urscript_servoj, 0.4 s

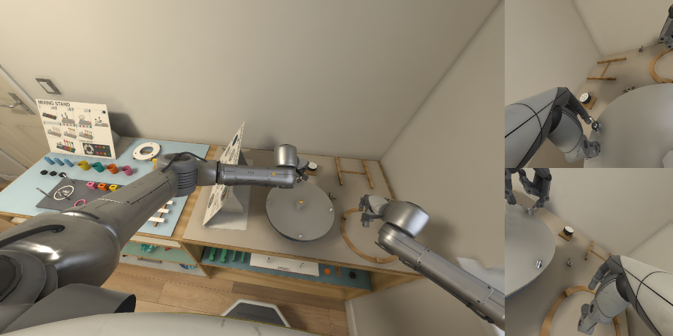R joints 7 58 -41 117 13 -59 64, 527 -363 955, 0 0 -100, 100 -9 0, 17, tips 16 28 122, 18 74 123, 7 47 80, -11 43 71. L joints 58 16 -79 80 31 -52 54, 661 -113 973, -1 0 -100, -82 57 0, 22, tips 14 -23 134, 16 -74 135, 7 -47 80, -11 -44 71. Torso joints 934. Base. Camera 134 9 1629, 65 9 -76, 14 -99 0
servoj([0.1200, 1.0173, -0.7155, 2.0380, 0.2230, -1.0329, 1.1213]) # right
rq_move(214) # right
set_thumb([0.016, 0.028, 0.122]) # right
set_index([0.018, 0.074, 0.123]) # right
set_middle([0.007, 0.047, 0.080]) # right
set_ring([-0.011, 0.043, 0.071]) # right
servoj([1.0177, 0.2858, -1.3763, 1.3925, 0.5416, -0.9067, 0.9504]) # left
rq_move(202) # left
set_thumb([0.014, -0.023, 0.134]) # left
set_index([0.016, -0.074, 0.135]) # left
set_middle([0.007, -0.047, 0.080]) # left
set_ring([-0.011, -0.044, 0.071]) # left
set_torso([0.934])
set_base([0.000, 0.000, 0.0000])

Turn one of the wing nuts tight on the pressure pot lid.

servoj([0.1189, 1.0168, -0.7157, 2.0416, 0.2202, -1.0363, 1.1229]) # right
rq_move(215) # right
set_middle([0.007, 0.047, 0.079]) # right
set_ring([-0.011, 0.043, 0.070]) # right
servoj([0.9416, 0.2627, -1.3612, 1.5124, 0.3709, -1.1052, 1.1580]) # left
rq_move(195) # left
set_index([0.015, -0.079, 0.136]) # left
set_base([0.000, 0.000, -0.0002])
